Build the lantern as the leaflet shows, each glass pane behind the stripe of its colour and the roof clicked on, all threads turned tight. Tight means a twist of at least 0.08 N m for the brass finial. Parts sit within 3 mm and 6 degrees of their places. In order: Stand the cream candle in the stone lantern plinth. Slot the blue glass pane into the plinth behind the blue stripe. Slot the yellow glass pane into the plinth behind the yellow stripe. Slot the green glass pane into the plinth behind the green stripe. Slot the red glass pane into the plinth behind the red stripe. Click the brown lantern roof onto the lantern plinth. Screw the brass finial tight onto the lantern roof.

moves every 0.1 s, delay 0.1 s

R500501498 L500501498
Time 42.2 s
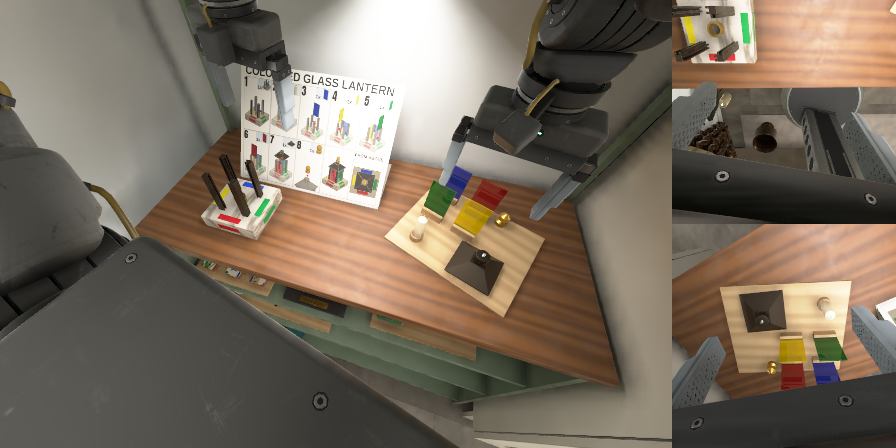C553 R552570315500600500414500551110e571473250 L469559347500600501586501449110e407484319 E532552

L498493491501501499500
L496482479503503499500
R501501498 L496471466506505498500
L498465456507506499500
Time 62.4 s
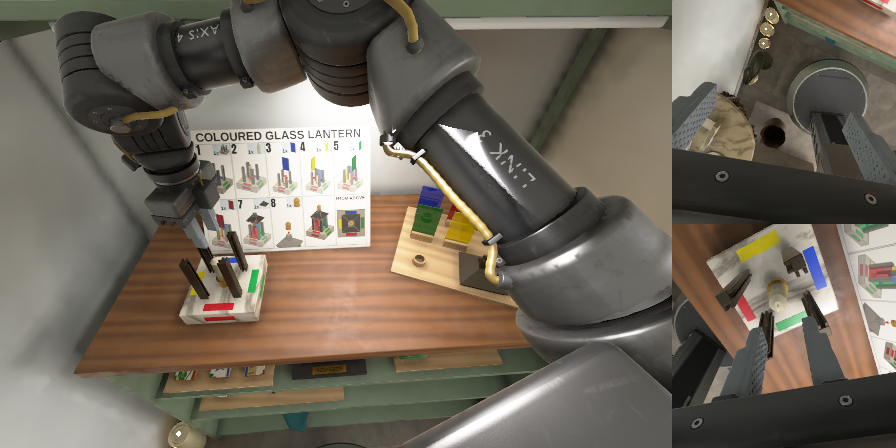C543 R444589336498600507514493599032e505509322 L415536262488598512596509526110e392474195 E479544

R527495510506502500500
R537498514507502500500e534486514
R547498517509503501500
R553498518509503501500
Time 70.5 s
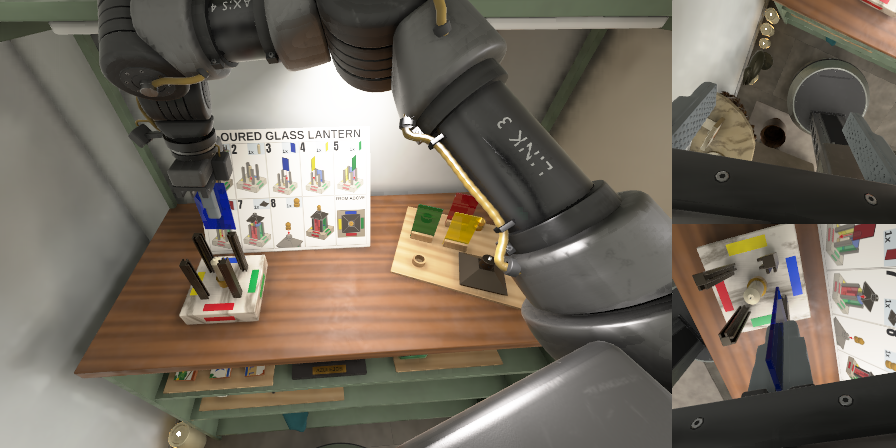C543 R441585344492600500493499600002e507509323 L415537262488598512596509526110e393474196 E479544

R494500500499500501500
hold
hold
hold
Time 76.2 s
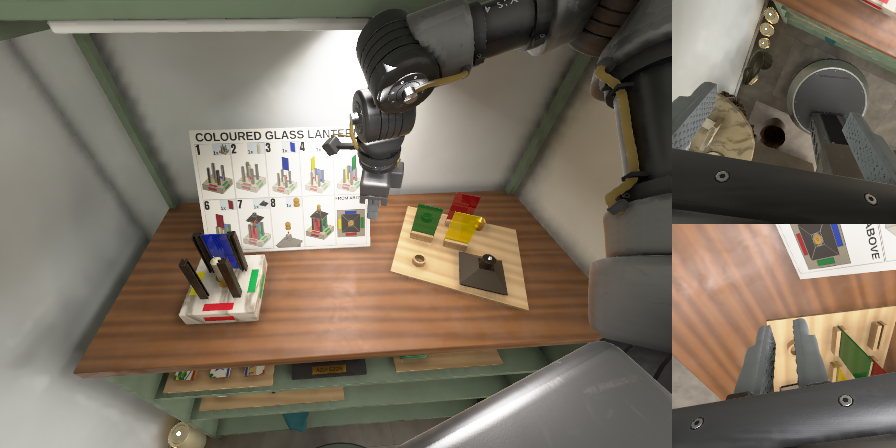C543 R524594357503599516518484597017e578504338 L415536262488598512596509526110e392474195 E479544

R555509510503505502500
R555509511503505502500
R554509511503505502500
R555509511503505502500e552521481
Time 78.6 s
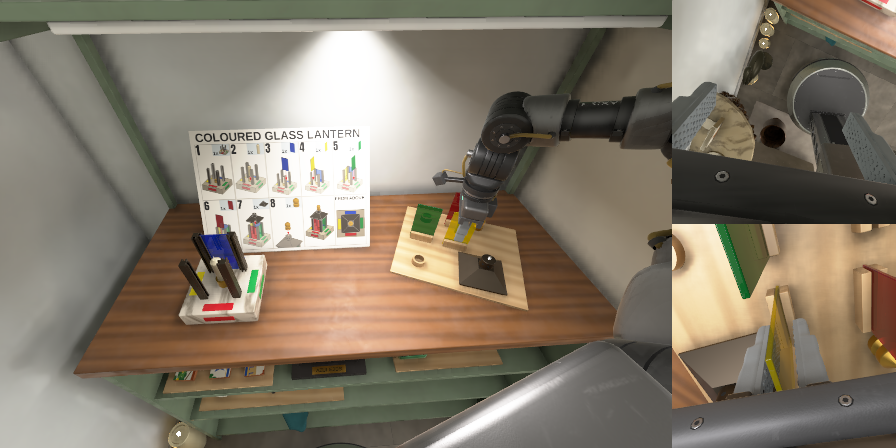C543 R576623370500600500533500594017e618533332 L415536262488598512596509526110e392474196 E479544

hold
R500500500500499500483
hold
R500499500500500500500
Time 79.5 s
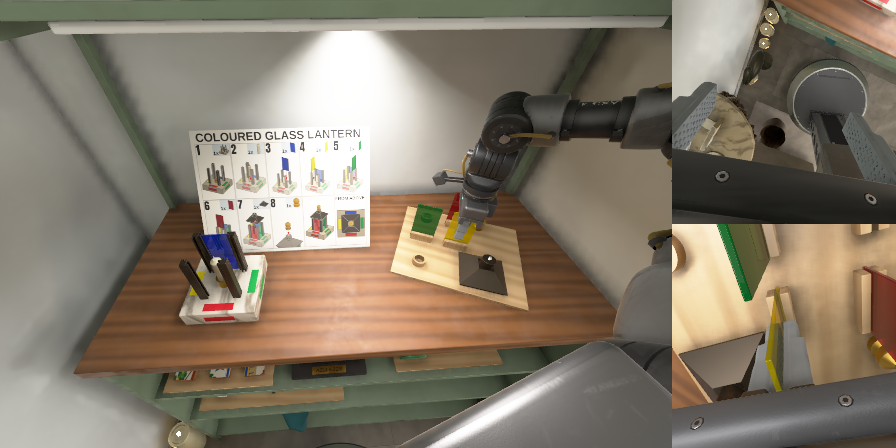C543 R576623370500600500533500594002e618532332 L415536262488598512596509526110e392474195 E479544

R496472498501501500500e501485494
R490472494503503499500e501485494
R482476490504506499500e496487498
R475479487505508499500e492486501
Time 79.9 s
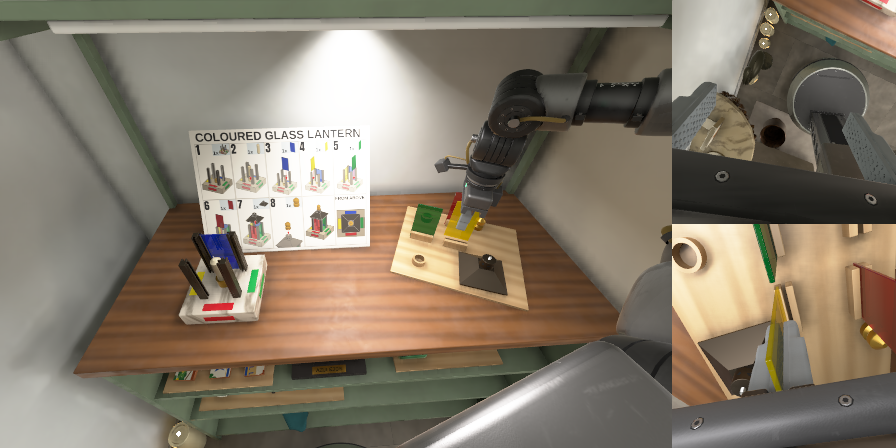C543 R573612368501600504537496593002e618527330 L415536262488598512596509526110e392474196 E479544

R467479484505510499500e487483504
R459476480504513500500e477479508
R454473478504515500500e470472509
R453470479504516500500
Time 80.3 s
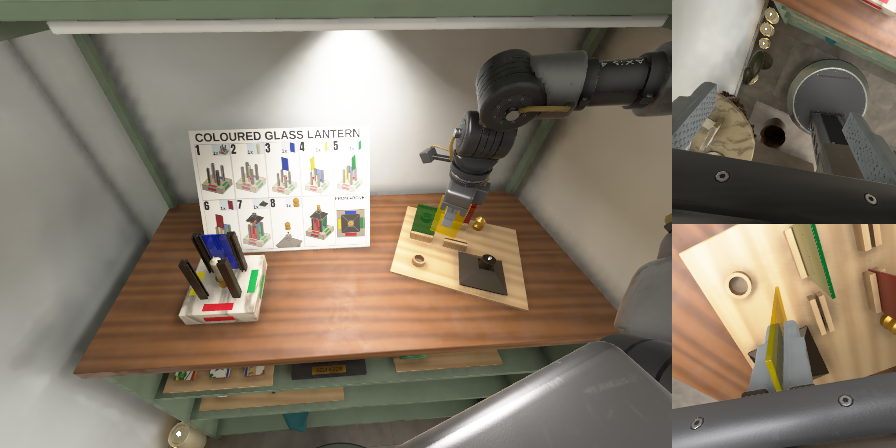C543 R557603360503599510552490585002e609518332 L415536262488598512596509526110e392474195 E479544

R453468481503515500500e459461504
R453467483503515500500e454456499
R452468484503515501500e452460497
R450470484502515502500e454468497
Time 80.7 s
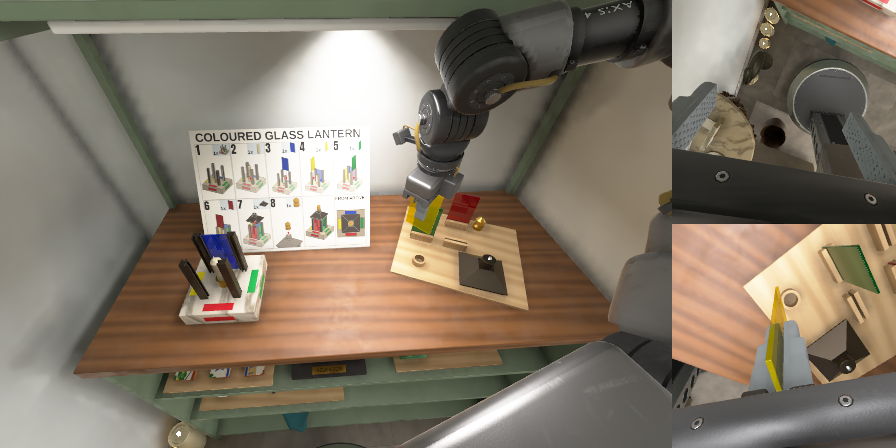C543 R538590352506599515569485571002e592502332 L415536262488598512596509526110e392473195 E479544

R451474486502514502500
R456481489501513502500
R467488493501510502500
R483495496
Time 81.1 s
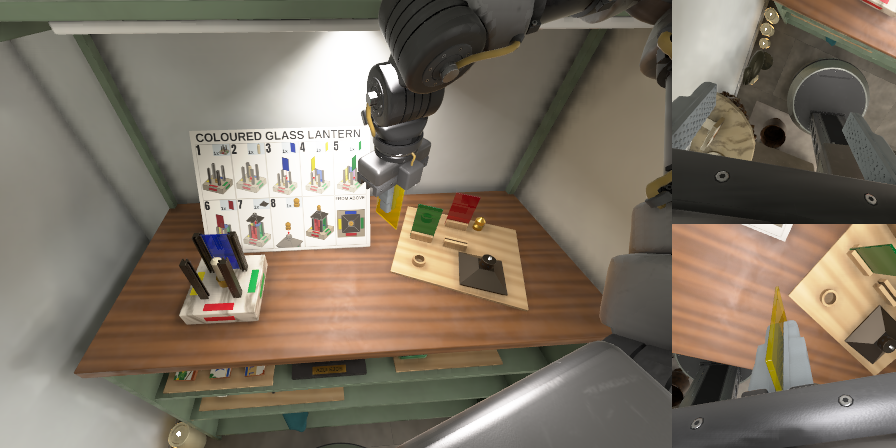C543 R521581347506599516581486557002e575494331 L415537262488598512596509526110e392474196 E479544

hold
hold
hold
B500500501
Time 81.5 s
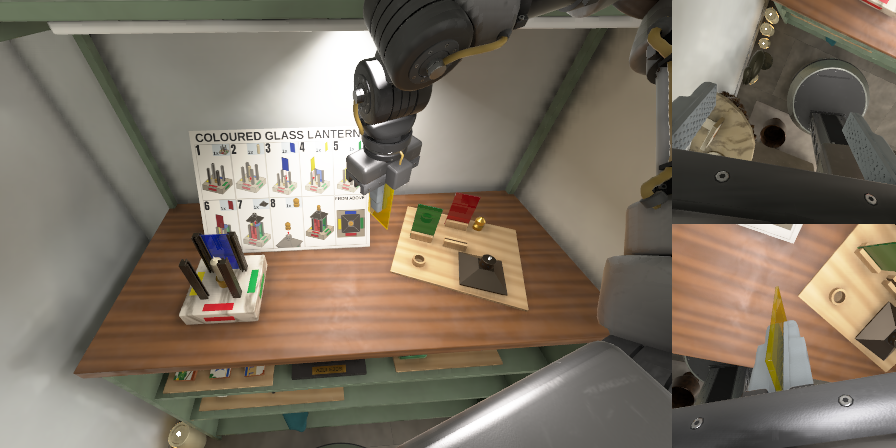C543 R520581347506599516582486556002e574494331 L415536262488598512596509526110e392474195 E479544

B500500511
B500500526
R499499500 B500500537
L499500498 B500500536
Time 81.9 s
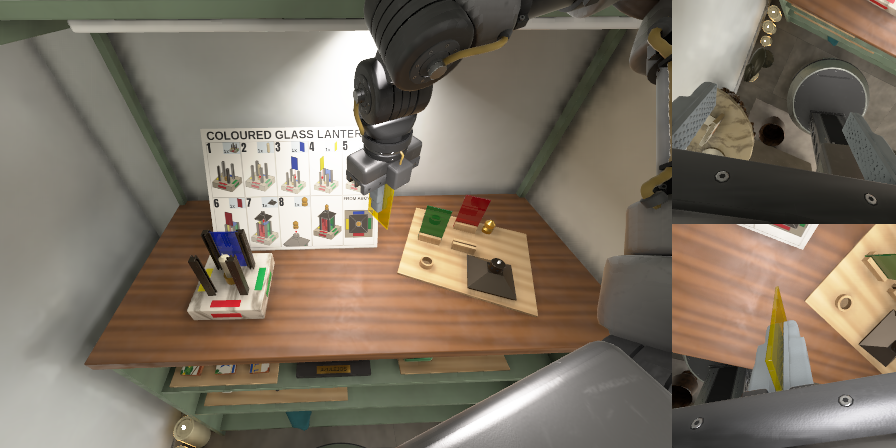C543 R520581347506599516582486556002e574494331 L415536262488598512596509526110e392474195 E479544

B500500522
L500500500
R503501501
R503501501 L503499502
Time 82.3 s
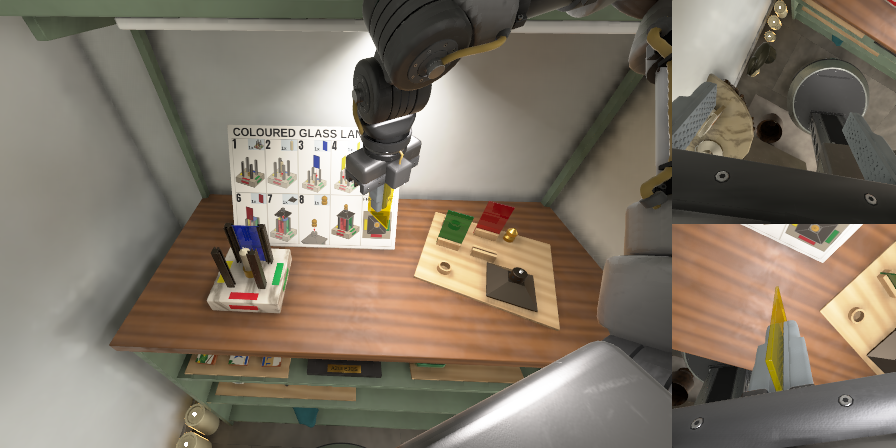C543 R520581347506599516582486556002e574494331 L415537262488598512596509526110e392474195 E479544

hold
hold
hold
hold
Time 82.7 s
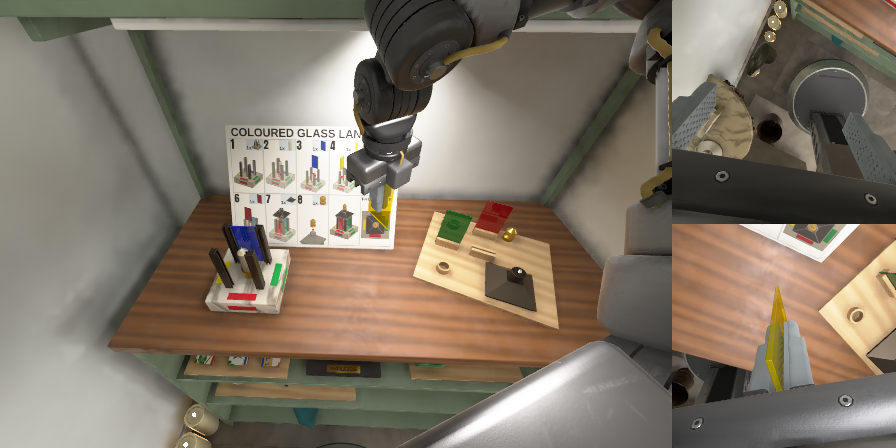C543 R520581347506599516582486556002e575494332 L415536262488598512596509526110e392474196 E479544

hold
R483500499499504501500
R464500497499509502500
R447500496498512503500
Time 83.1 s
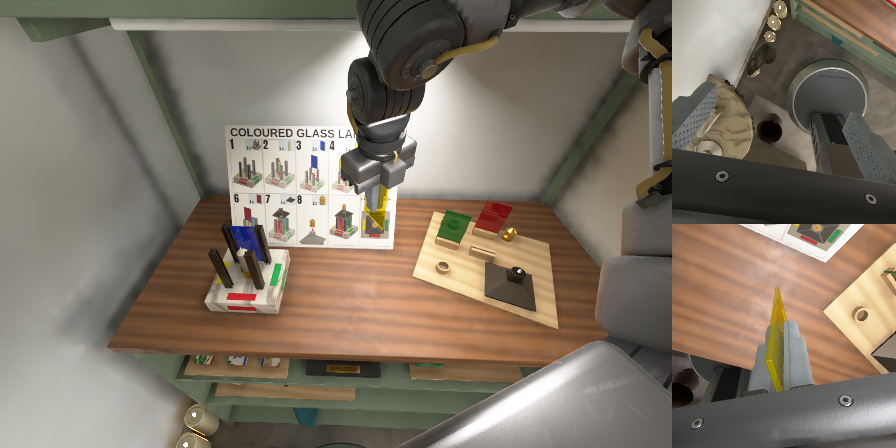C543 R513581346505599515585488551002e567494332 L415536262487598512596509526110e391474195 E479544

R440501496498514504500
R439501495498515504500e447503500
R441501495499515503500e446503497
R441501496499515503500e446506495
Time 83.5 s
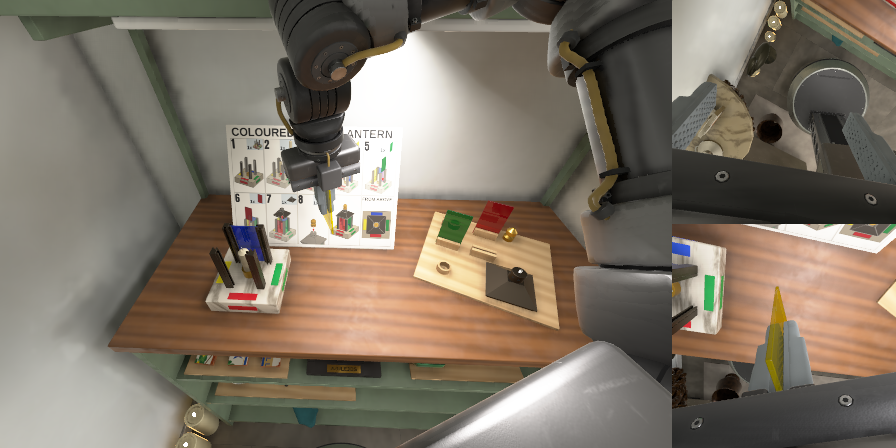C543 R489581344504599511594493533002e546495332 L415536262488598512596509526110e392473195 E479544

R440502496499514503500e447510494
R439503496499515503500e447512491
R439504496499515503500e446513487
R440504496499515503500
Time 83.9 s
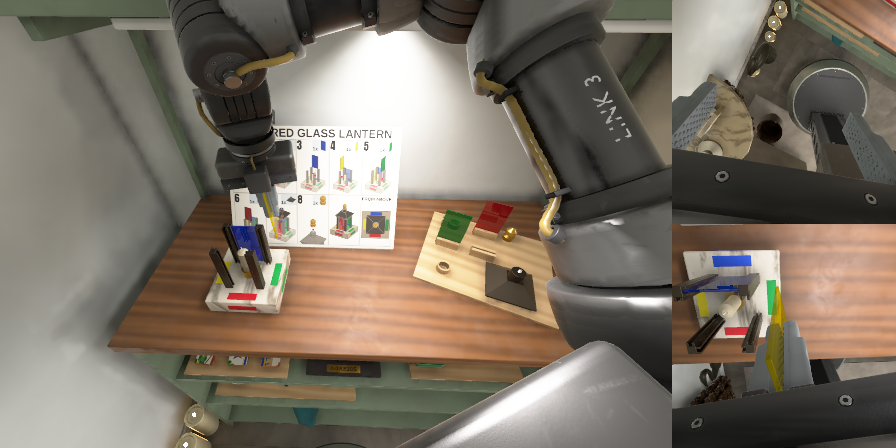C543 R465583342502600508599497513002e524500328 L415536262488598512596509526110e392473195 E479544

R443504496500514503500
R452504497501510503500
R463505498501506502500
R480503499
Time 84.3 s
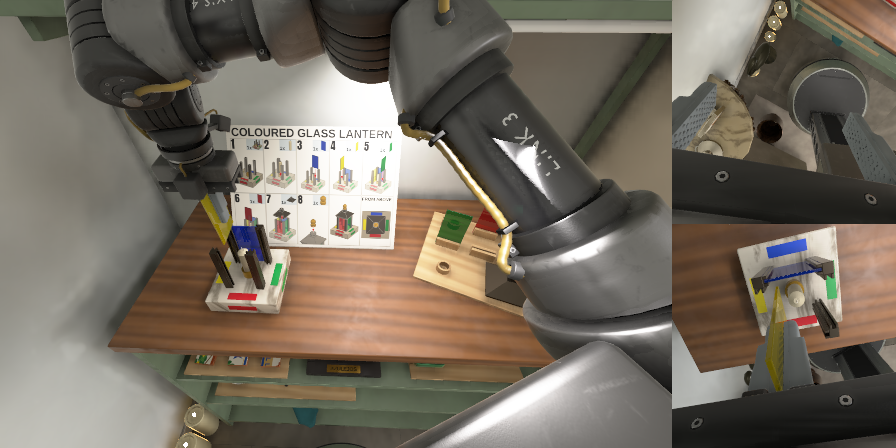C543 R443585340501600508600500497002e505506320 L415536262488598512596509526110e393473196 E479544

R493501500
hold
hold
hold
